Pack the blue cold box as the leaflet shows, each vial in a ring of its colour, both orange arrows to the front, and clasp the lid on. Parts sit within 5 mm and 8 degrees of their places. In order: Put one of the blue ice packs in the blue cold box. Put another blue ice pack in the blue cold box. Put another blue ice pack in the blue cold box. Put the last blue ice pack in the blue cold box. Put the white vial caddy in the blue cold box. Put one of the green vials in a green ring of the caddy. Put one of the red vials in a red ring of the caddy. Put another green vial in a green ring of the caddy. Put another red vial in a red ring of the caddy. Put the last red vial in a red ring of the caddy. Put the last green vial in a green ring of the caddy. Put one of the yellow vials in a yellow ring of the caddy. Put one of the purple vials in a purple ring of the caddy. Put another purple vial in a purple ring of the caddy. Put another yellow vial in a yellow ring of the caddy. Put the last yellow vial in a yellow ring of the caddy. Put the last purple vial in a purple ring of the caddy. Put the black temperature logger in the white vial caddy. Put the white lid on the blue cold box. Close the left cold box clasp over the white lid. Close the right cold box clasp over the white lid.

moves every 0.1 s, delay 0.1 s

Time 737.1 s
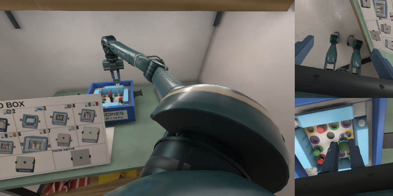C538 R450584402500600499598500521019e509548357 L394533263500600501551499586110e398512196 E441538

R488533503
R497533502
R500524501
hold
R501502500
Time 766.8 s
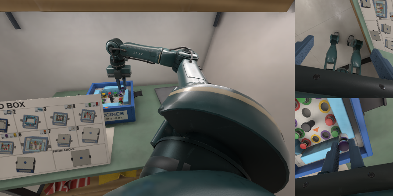C538 R463584377500600500600500502019e534539359 L394534263500600501551500586110e398512195 E441538

R471519496
R484530498
R494532499
R499527500
R500516500
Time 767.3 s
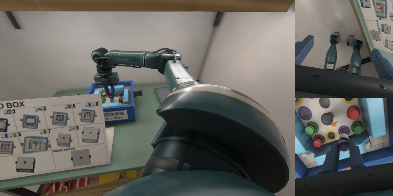C538 R450594375501600500600499505019e522541359 L394534263500600501551499586110e398512195 E441538

hold
hold
hold
R501507499
R501514497
R501517497
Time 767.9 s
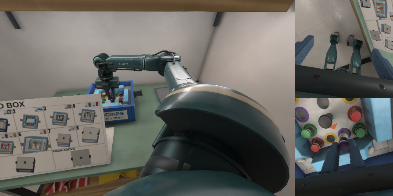C538 R450599375500600500600500505019e522542359 L394534263500600501551499586110e398512196 E441538

R500515499
R500515500
R500515500
R500510500
hold
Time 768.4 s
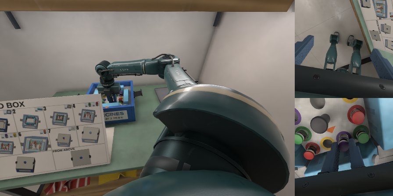C538 R450608375500600500600500505019e522545359 L394534263500600501551499586110e398512196 E441538

hold
hold
R500500500500500500515
R500500500500500500504
hold
hold
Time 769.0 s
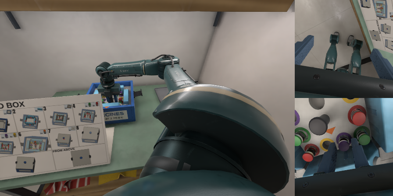C538 R450608375500600500600500505028e522545359 L394534263500600501551499586110e398512196 E441538

hold
hold
R500493500
R500481500
R503470500
R508465500
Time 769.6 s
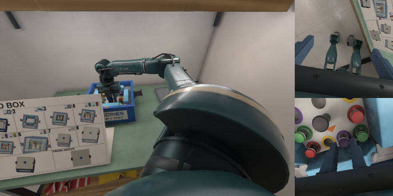C538 R450603375500600500600500505023e522544359 L394534263500600501551499586110e398512196 E441538

R519470500500500500508
R533482500
R545492501
R552497501
R555499500
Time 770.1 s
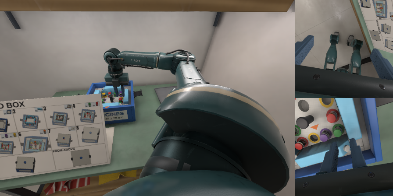C538 R465593375500600500600500505023e535541359 L394534263500600501551499586110e398512196 E441538

R556500499500499500500
R555502500
R555503500
R555505500
R556507499500500499500e542506472 Le500500501
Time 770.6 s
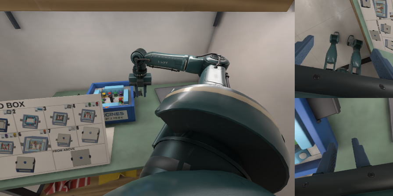C538 R494594374499600500600501506031e562542351 L394534263500600501551499586110e398512196 E441538

R556508499
R555509499
R555509500
R555509500500499499500e529504466
R556508500e527504465
